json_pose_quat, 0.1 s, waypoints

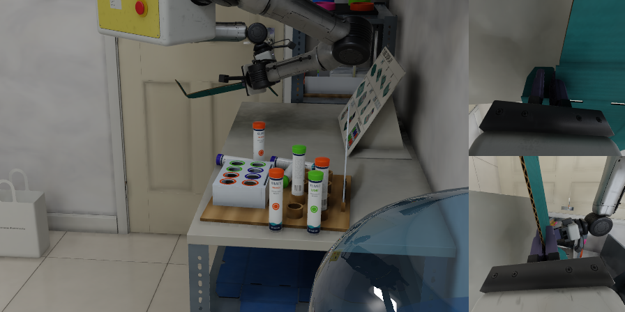R 395 31 1047, 51 80 -32, 5 34 94, 2. L 588 90 1008, 9 -39 -92, -83 -54 15, 13. Base. Camera -1097 -1389 1528, 67 66 -34, 70 -71 0
{"right": {"position": [0.395, 0.031, 1.047], "rotation": [0.201, 0.172, 0.793, 0.549], "gripper": 0.002}, "left": {"position": [0.588, 0.090, 1.008], "rotation": [0.156, 0.868, -0.452, 0.135], "gripper": 0.013}, "base": [0.000, 0.000, 0.000]}

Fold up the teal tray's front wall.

{"right": {"position": [0.393, 0.030, 1.047], "rotation": [0.198, 0.173, 0.793, 0.550], "gripper": 0.000}, "left": {"position": [0.591, 0.091, 1.007], "rotation": [0.158, 0.866, -0.455, 0.132]}}
